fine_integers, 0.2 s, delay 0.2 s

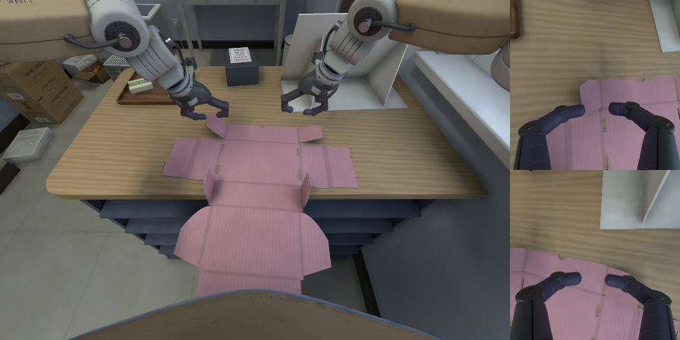R 571 -123 927, 27 25 -93, 6 -97 -24, 31, tips 0 -27 130, 0 21 129. L 551 121 928, 37 -25 -90, -10 -97 23, 31, tips 0 26 130, 0 -21 129. Base. Head 0 54. Camera 100 0 1310, 58 0 -82, 0 -100 0
57095,-12310,92729,-28625,-429,-4023,3096,0,-2658,13018,0,2098,12889,55065,12090,92792,28438,-787,5573,3080,0,2647,12986,0,-2093,12850,0,0,0,-7,9508

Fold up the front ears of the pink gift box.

56956,-16825,89427,-27779,-602,-3958,3531,0,-2649,13018,0,2511,13067,54906,16575,89559,27594,-920,5403,3526,0,2640,12974,0,-2534,13031,5,-13,0,-7,9507
